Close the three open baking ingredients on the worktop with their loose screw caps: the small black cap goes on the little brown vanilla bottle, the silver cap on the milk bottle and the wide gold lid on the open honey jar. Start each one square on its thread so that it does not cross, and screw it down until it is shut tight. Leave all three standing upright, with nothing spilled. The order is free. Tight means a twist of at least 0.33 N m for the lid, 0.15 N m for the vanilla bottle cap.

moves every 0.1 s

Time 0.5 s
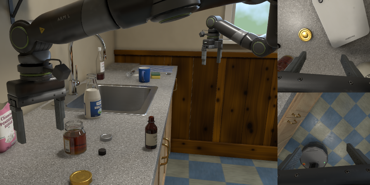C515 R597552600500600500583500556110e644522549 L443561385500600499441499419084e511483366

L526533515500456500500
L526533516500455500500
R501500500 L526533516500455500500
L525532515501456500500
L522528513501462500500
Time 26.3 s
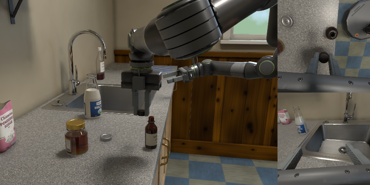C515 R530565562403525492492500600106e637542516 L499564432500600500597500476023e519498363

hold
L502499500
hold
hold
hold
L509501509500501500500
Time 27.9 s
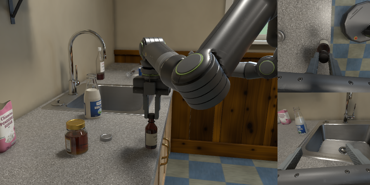C515 R530565562403525492492500600106e637542516 L507571443500600500596500473023e528524373

R502510501500500500470 L501504500
R501519501 L501508499500502500500
R501514500 L501506499500511500500
L500505499500523500500
L500505499500537500500
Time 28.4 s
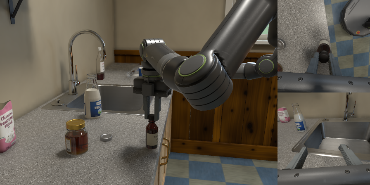C515 R531570562403524492492500600076e636541517 L507572443500600500587500450023e529525373

L500505499500549500500
L500505499500554500500
R501499500 L500505499500554500500
L500505499500554500500
L500505498500555500500
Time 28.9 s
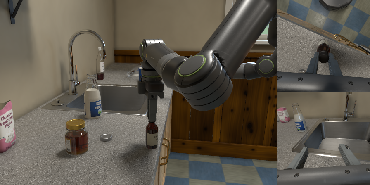C515 R530570562403525492492500600076e636541517 L507572443500600500504500400023e529525374

L500505498500555500500
L500505498500555500500
L501505498500555501500
L501505498500555501500
L500505498500555500500
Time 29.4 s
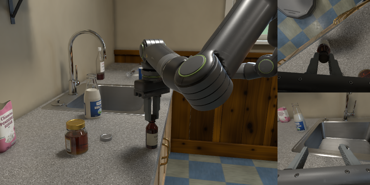C515 R530570562403525492492500600076e636541517 L507572443500600501416500446023e529525373

L500505498499555500500
L501505498500555501500
L501505498500555501500
L500505498500555500500
L500505498500555500500
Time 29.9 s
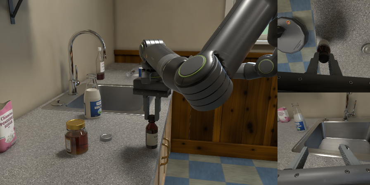C515 R531570562403525492492500600076e636541517 L508572443501600500410500545023e529525374

L500505498500555500500
L500505498500555501500
L500505498500555501500
L500505498500555501500
L500505498500554500500
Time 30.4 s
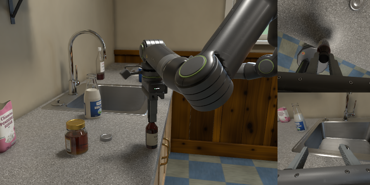C515 R531570562403525492492500600076e636541517 L508572443500600500492500600023e529525374

L500505498500553500500
L500505499500543500500
L501505500500531500500
L502505500500517500500
hold
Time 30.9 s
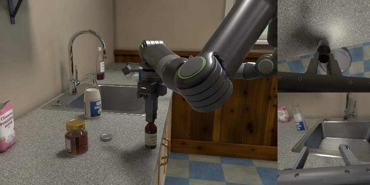C515 R530570562403525492492500600076e636541518 L507572443499600500549501587023e529526374

hold
hold
hold
L502505499500500499500
R500499499
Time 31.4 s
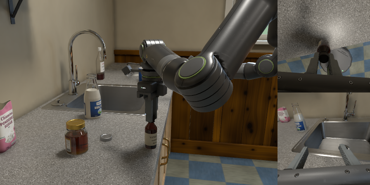C515 R530570562403525492492500600076e636541517 L507572443499600500549501587023e529526374

hold
R500499499
hold
hold
hold
L502492504501499502500
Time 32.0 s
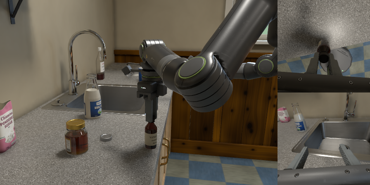C515 R530570562403525492492500600076e636541517 L507572443499600500549501587023e529526374

L503481513502497504500
R502499500 L504479532505493507500
L506485548507490509500
L507490556509489508500
L507493558510489507500
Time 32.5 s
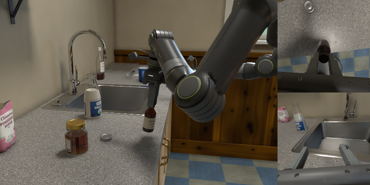C515 R530570562403525492492500600076e636541517 L509565462487599509537496593023e533540393

L507494558511489506500
L507494557511489504500
L508495555509489500500
L509495555507489497500
L509495556505489495500
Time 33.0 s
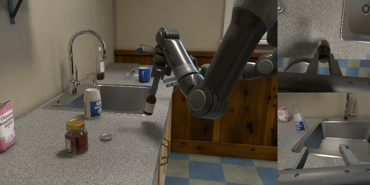C515 R530570562403525492492500600076e636541517 L512563494480596522516481597023e547551427

L509495556504490495500
L510495555503490495500
L510494554502489494500
L510494554501489493500
L510495553499489493500
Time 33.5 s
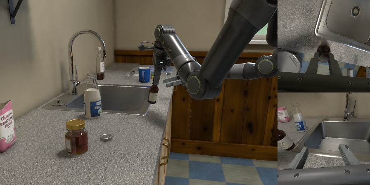C515 R530571562403525492492500600076e636541517 L516560525487597522494477597023e551545456

L509495553497489494500
R500499499 L509495553496489494500
R492501498 L509495550494489494500
R484503498 L509495547492489494500
R479504497 L507495537492491495500
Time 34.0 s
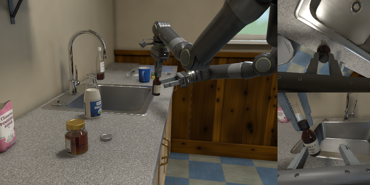C515 R526572562403524492492500600076e632538519 L521559554496600509471490595023e549524483

R478504497 L505496527492493495500
R480504496 L504497514494496497500
R483503496500500500460 L502497503498498499500
R491500496500501499460
R499498497501501499460
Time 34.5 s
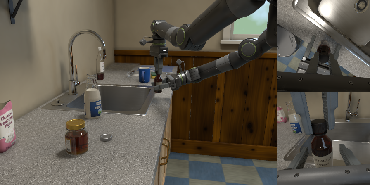C515 R515574562403524493493500600076e620524527 L522558562500600500464500593023e547510492

hold
R505496498500500500460
R505497497500500500460
R505497497500500500460
R504497497500500500490 L501499497499500500500
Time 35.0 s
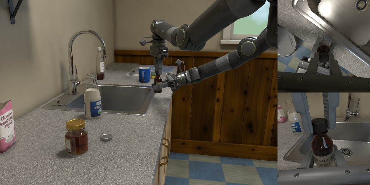C515 R515575562403525493493500600039e619523527 L522558562500600501464499593023e547510492

R504496498500500500490
R504496498500500500490
L501498497
hold
hold
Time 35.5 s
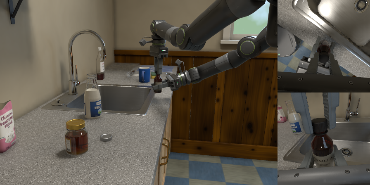C515 R515575562403525493493500600039e619522528 L522558562500600501464500593023e547510492

hold
hold
L501500497499512500500
L501501497499525500500
L501501497499529500500
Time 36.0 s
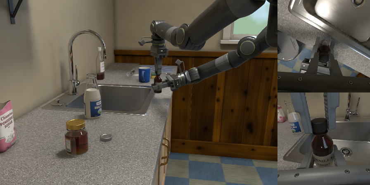C515 R515575562403525493493500600039e619522528 L522558562501600500481500598023e547510492

R505495497 L501500496500530501500
L501499496500531501500
L501500496499529500500
L500500497499519501500
L500500497
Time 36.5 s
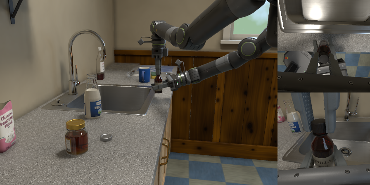C515 R514575562403525495494500600038e619523527 L522559562501600500527500596023e547510492

hold
hold
R506495497500498500517
hold
hold
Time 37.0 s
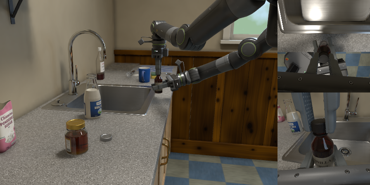C515 R515575562403525495494499600038e619524527 L522559562501600501527499596023e547510492

hold
hold
hold
R507495496499499501521 L499498497501500500500
R515493497 L493498493502500501500
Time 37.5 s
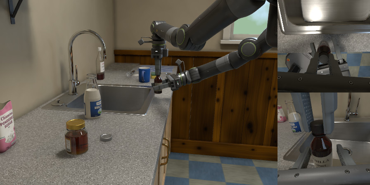C515 R515575562403525493493500600069e620525527 L521559562500600500529500596023e547510492

R522492498500500500500 L488499489503500501500
R523491498 L488499488503501501500
R523491499 L489500480504502502500
R524492500 L491501469506502504500
R522493500 L493502459507502505500
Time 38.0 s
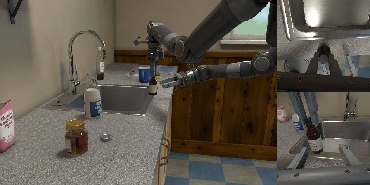C515 R527572562403525493493500600076e633539518 L515559552496600508532494595023e545523482

R513494499 L495501452507503505500
R505497498 L496502447507504505500
L496503446505503505500
L495503445503503505500
L495503445502504505500
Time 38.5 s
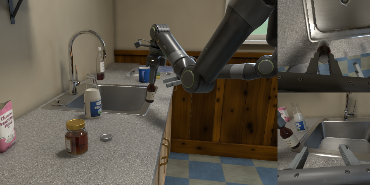C515 R530571562403525493492500600076e636541517 L512561524487597520538486591023e548543456

L496503446502503505500
L496502445501503505500
L496502444499503505500
L496503444498503504500
L496503445496503503500
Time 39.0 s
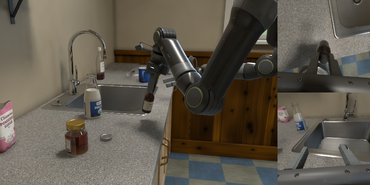C515 R530571562403525493492500600076e636541517 L509563493480595522545490589023e545550425

L496503444495503501500
L497504444493503500500
L498503443493503499500
L498503444493502498500
L498504444493502498500
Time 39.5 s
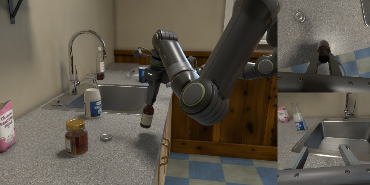C515 R530571562403525493492500600076e636541517 L507565462481598511550500587023e535540391

L499505448493503497500
L500508459494503494500
L501512471495502491500
L503513485496501489500
L504511496497500490500
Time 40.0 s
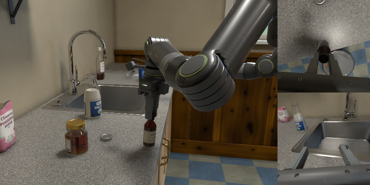C515 R530571562403525493493500600076e636541517 L507571443495600502554501584023e529525372

L503506500498500494500
L502501500499500498516
hold
hold
hold
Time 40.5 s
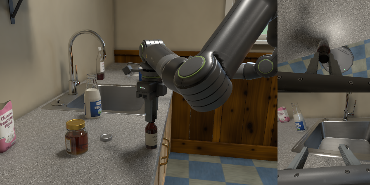C515 R530571562403525493493500600076e636541517 L507572443500600500553500584023e529525373

hold
hold
hold
hold
hold
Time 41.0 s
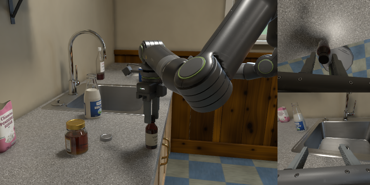C515 R530571562403525493492500600076e636541517 L507573443501600500553500585039e529526374

hold
R503498500
hold
hold
L501497500500499500530
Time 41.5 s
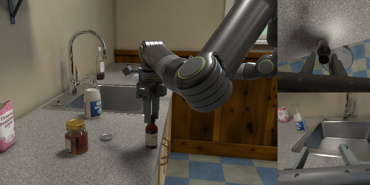C515 R530570562403525493493500600076e636541517 L507573443500600500553500584039e529526374

L498489501500494500500
L495482502500486501500
L488489504500473501500
L482500507500461500500
L479507508500455500500
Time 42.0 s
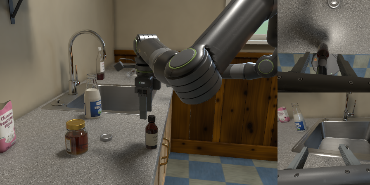C515 R530570562403525493493500600076e636541517 L502569445500600500517500599069e524522376

L479509509500454500500
L479510509500454500500
L479510508500454501500
L479510508500454501500
L479510508500454501500
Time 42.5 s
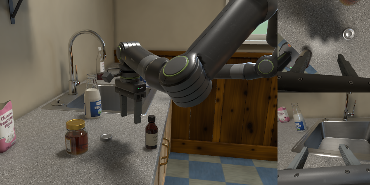C515 R530570562403525493493500600076e636541517 L489575450500600500435500576069e522527385

L479510508500454500500
L479510508500454500500
L479510508500454501500
L479509508500454501500
L480509508500455500500
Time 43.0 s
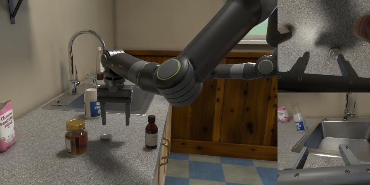C515 R530570562403525493493500600076e636541517 L476581454501600500400501498069e520530395

L480509507500458500500
L484507506500465501500
L489505505500474501500
L495502502500486501500
L500499500
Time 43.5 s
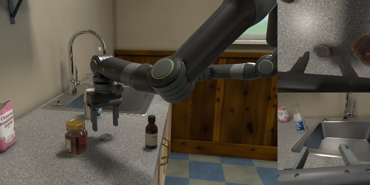C515 R530571562403525493493500600076e636541517 L468585457500600500417500444069e518530403

hold
L502498499500500500500
hold
L501501500500500500490
L501512502
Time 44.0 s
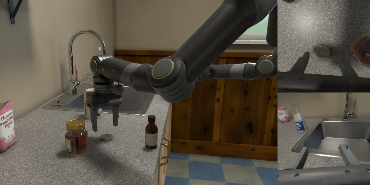C515 R530570562403525493493500600076e636541517 L468586457500600500417500444068e518530403

L502523503
L502525502
L501520501500500500460
L501510500500500501460
L502502499500500501460
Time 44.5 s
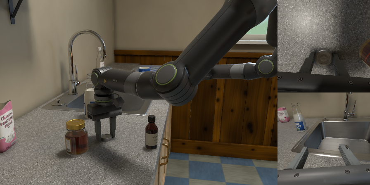C515 R530570562403525493493500600076e636541517 L468596459500600500417500444043e521534407

L502501499500500500490
L502501499500500500490
L502501499500500500490
hold
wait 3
L500486503500492500500
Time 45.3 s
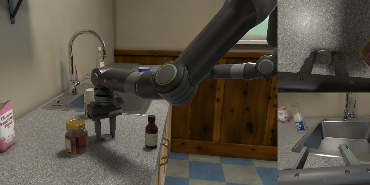C515 R530570562403525493493500600076e636541517 L468596459501600500418500443042e521534407

L497472508500481500500
L492463516500468500500
L490462521500458500500
L489463523500453500500
L489465523500451500500
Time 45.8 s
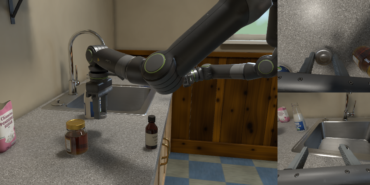C515 R530570562403525493493500600076e636541517 L462577469500600500475500403042e514528414

L489465523500451500500
L489465523500451500500
L489464523500451500500
L489464524500451500500
L489465524500451501500
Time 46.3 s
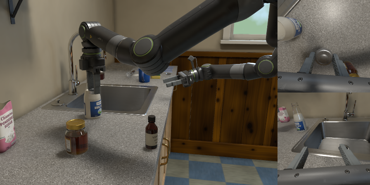C515 R530570562403525493493500600076e636542517 L455558482500600500563500423042e506519429

L489466523500452501500
L489465523500452500500
L489465523500451500500
L489465523500452500500
L490467522500454501500
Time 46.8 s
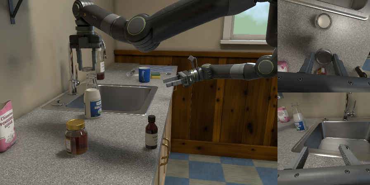C515 R530571562403525493493500600076e636542517 L448539495501600500600499503042e502504446

L492472518500462501500
L495479513500472501500
L499488506500484500500
hold
hold
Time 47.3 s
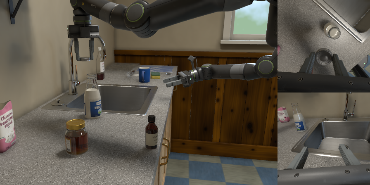C515 R530570562403525493493500600076e636542517 L445532500500600500593500538042e501494455

hold
hold
hold
L504499499
hold
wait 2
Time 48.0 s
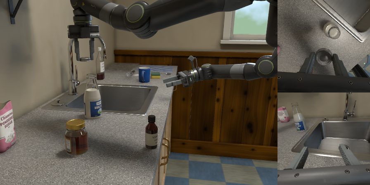C515 R530570562403525493493500600076e636542517 L445533500500600500593500537042e501495454

L502500499
R502498499e498503502 L502503499e501501505
Re498509501 L503508499e501507505
Re498513501 L503512499e501511505
Re498514501 L502514499e501512505
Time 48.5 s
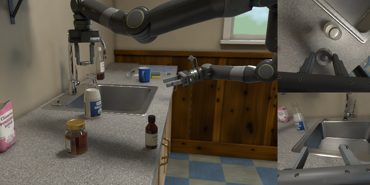C515 R530570562403525493492500600076e637546516 L445537500500600500593500537042e501499454

Re498515501 L502514499e501512505
Re498513502 L503512499e501511505
R502499499e498509503 L503509499e501507504
Re498503503 L503504499e501502504
hold
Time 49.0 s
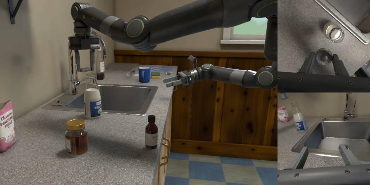C515 R530570562403525493493500600076e637553515 L445543500500600500593500537042e501505454

hold
hold
L505502513
L508504527
L509504532500499501500
R502499501 L509505529
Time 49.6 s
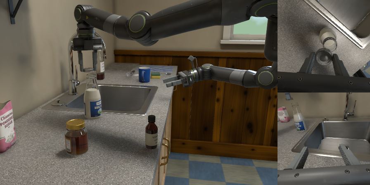C515 R530571562403525493493500600076e637553515 L447545509500600500592500538042e504500463

L507507517
L505507505
L503504497
hold
hold
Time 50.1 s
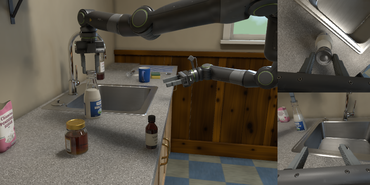C515 R530570562403525493493500600076e637553515 L448548514500600500592500538042e506497468

hold
hold
hold
hold
L505498497
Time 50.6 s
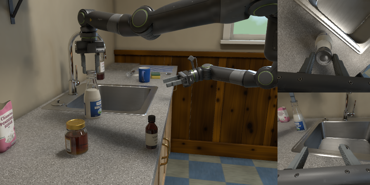C515 R530571562403525493493500600076e637553515 L448548515500600500592500538042e506497468

hold
hold
hold
hold
L505499498
hold
